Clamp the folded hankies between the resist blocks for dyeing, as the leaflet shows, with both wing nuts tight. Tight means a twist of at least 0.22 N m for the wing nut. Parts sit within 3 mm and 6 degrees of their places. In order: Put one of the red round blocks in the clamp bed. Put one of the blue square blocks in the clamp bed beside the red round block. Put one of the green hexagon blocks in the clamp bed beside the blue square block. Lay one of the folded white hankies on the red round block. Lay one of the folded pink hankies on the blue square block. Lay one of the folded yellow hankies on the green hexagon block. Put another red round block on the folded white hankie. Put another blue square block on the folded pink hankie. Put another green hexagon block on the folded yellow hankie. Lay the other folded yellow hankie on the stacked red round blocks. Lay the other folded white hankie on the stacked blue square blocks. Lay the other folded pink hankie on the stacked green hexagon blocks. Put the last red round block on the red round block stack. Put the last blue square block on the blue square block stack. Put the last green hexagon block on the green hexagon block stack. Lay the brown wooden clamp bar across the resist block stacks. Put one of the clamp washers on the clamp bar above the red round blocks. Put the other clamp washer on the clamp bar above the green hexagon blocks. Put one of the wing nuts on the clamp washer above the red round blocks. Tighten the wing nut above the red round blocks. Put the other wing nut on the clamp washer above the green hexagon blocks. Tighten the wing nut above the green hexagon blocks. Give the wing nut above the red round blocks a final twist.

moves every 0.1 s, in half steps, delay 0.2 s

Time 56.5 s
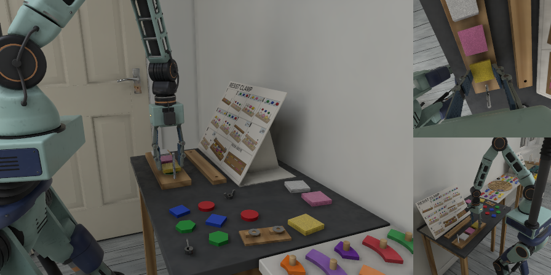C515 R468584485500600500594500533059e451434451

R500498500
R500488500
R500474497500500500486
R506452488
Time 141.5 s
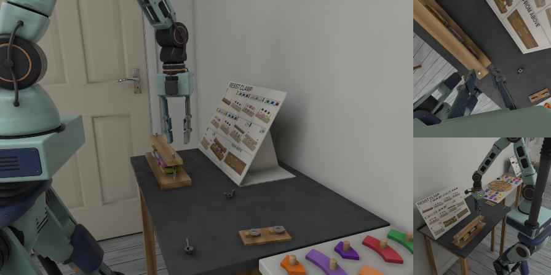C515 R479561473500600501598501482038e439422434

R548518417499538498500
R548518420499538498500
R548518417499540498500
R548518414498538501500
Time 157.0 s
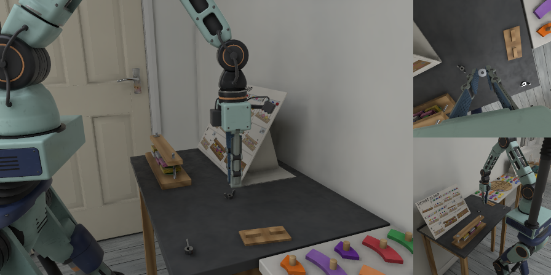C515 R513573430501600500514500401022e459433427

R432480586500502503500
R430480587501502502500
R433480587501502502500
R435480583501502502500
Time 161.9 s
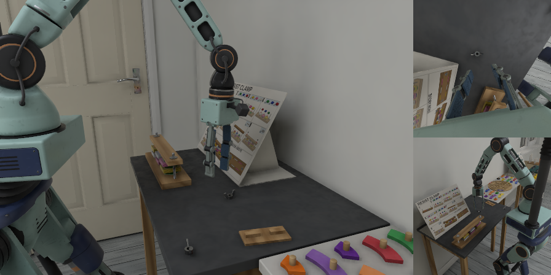C515 R507576451493600501437496423054e457436446

R518520487500518493500
R506510495
R502504499499502498500
hold
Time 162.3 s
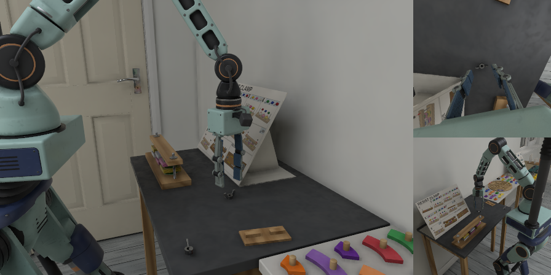C515 R513581447499600501424500435054e461440446

hold
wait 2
R500508500500502500500
R502520499500504500500
R502532499500506500500
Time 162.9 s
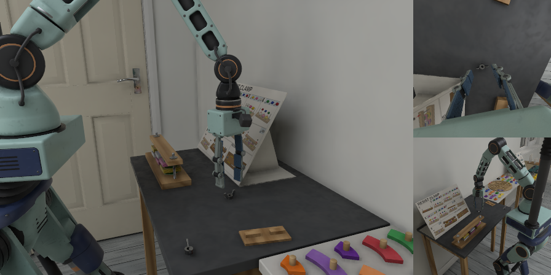C515 R513582447500600500424500435054e461440446

R502538499500506500500
R499532498500504500500
R500518500
R500508500
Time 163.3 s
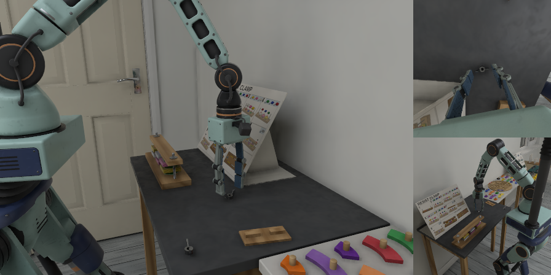C515 R513588447500600500421500438054e465444447

R500504500
hold
hold
R500500500500500500479
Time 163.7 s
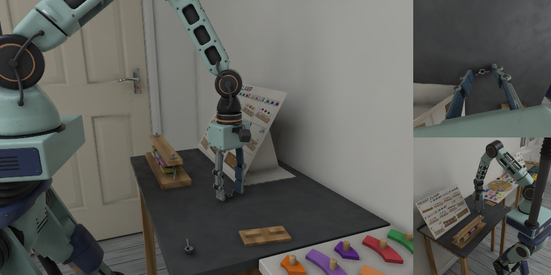C515 R513590447500600500421500439054e466446447

hold
hold
hold
hold
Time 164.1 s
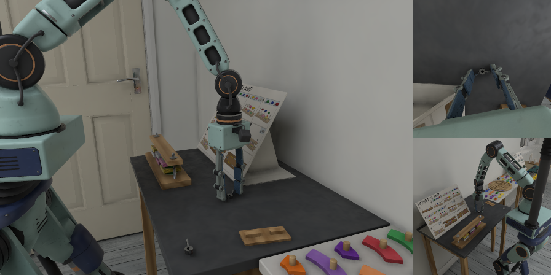C515 R513590447500600500421500439043e466446447

hold
R500498500500500500492
R500488500
R498476504
R489460518500492500500
R476452535500484500500
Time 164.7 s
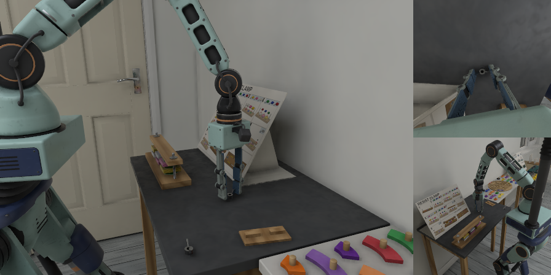C515 R513590446500600500421500439039e466445447

R464456559500476500500
R453468577498470501500
R446476588498466501500
R442478590498466501500
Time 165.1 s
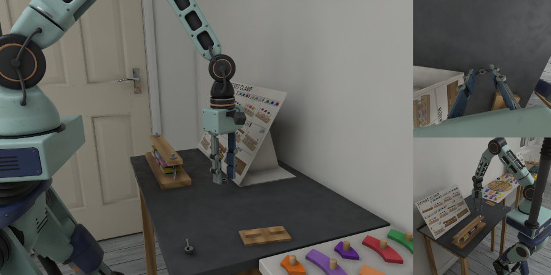C515 R509580454500600501428501431039e458439449

R446478588501466502500
R447480589501468502500
R446480588501468502500
R445480591500468500500
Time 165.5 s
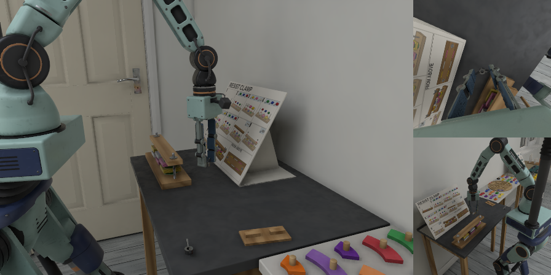C515 R497575473500600500448500415039e447434456

R446478588500466500500
R447480587500466500500
R447480589501468502500
R446480588501468502500
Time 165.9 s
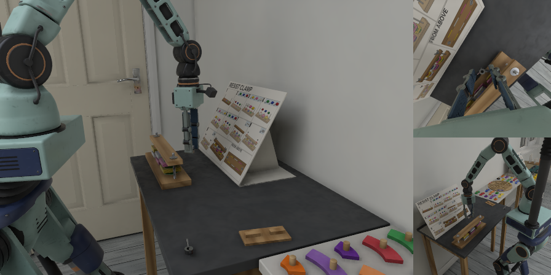C515 R485571492500600499471499404039e439432461

R446478588501468502500
R447478587500468500500
R447480589500466500500
R446482588500468500500
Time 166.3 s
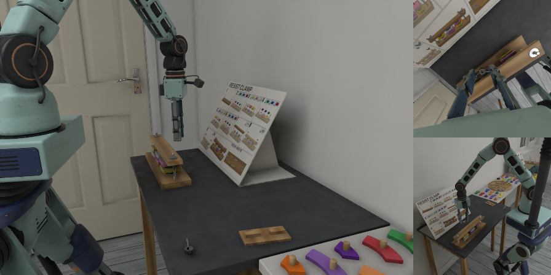C515 R473566511500600499495499400039e432432466

R449486583503470500500
R455490571503474500500
R470502547501482502500
R485508526500488500500
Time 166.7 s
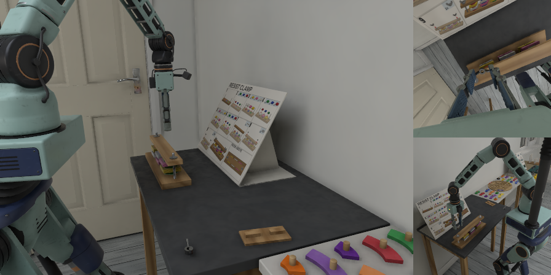C515 R461562530500600499519499402039e428435472

R496508511
hold
R500500500
hold
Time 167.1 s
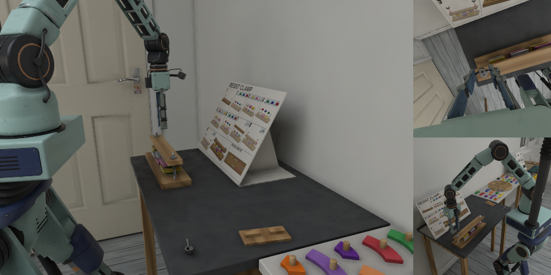C515 R457563537500600499529499404039e427437475

R497500500
R489502496
R480504493
R474506492
